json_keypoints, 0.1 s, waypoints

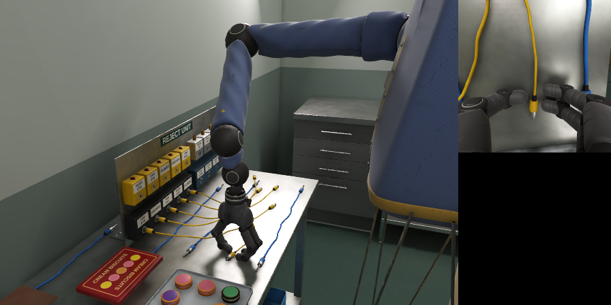R 527 34 2, 0 3 -100, -98 21 0, 24, tips 0 -24 158, 15 22 159, -15 22 160. Base. Camera 150 938 689, 37 -86 -35, -92 -39 -2
{"arm": {"points": [526.3, 30.1, 122.0, 548.0, 29.0, 2.0, 505.3, 38.3, 2.1], "thumb": [0.0, -23.8, 158.2], "index": [15.2, 22.4, 159.5], "middle": [-15.2, 22.4, 160.2]}, "base": [0.0, 0.0, 0.000]}

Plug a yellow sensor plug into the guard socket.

{"arm": {"points": [525.7, 29.5, 121.4, 547.7, 28.4, 1.4, 504.7, 37.8, 1.5], "thumb": [0.0, -23.7, 158.1], "index": [15.2, 22.5, 159.7], "middle": [-15.2, 22.7, 159.7]}, "base": [0.0, 0.0, -0.001]}
